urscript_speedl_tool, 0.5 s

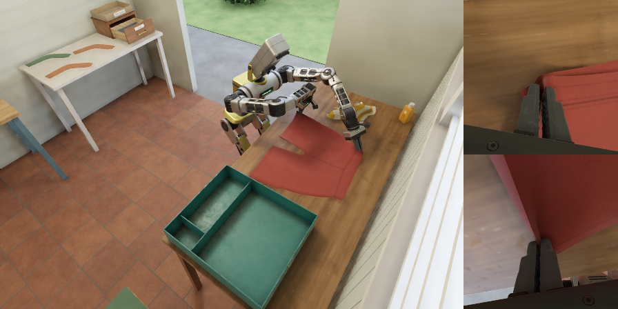R 390 1125 1365, -9 98 19, -68 8 -73, 2. L 661 1125 1026, 32 77 -55, -86 0 -50, 6. Base. Camera 1180, -4 74 67, 100 5 0

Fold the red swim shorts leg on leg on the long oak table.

speedl(in_tool([-0.049, -0.031, -0.050, 0.18, -0.13, -0.07]), a=5) # right
rq_move(255) # right
speedl(in_tool([0.005, -0.033, -0.076, 0.00, -0.01, 0.00]), a=5) # left
rq_move(238) # left
set_base([0.000, 0.000, 0.000])
